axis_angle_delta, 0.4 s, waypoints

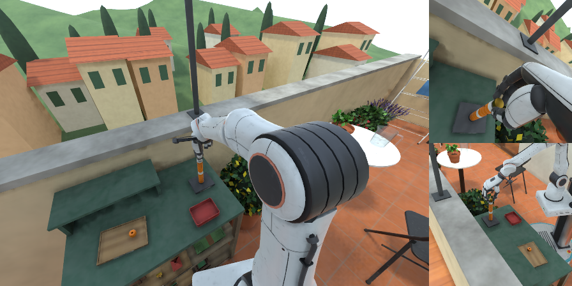R 636 96 993, -1 -1 -100, 100 -1 -1, 15, tips 22 49 176, 35 87 177, 8 84 176, -14 61 79, -31 59 72. Base. Camera 26 140 1566, 77 -15 -62, -20 -98 0

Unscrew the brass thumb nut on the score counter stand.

position: 0.0 -0.2 0.2; rotation: 0.03 0.00 1.00 16.9; gripper: 0.0; thumb: 0.0 3.1 -1.2; index: -0.4 -1.7 -0.6; middle: 0.0 -1.1 -0.5; ring: 0.0 0.0 0.0; little: 0.1 0.0 0.0
base: 0.0 0.0 0.0
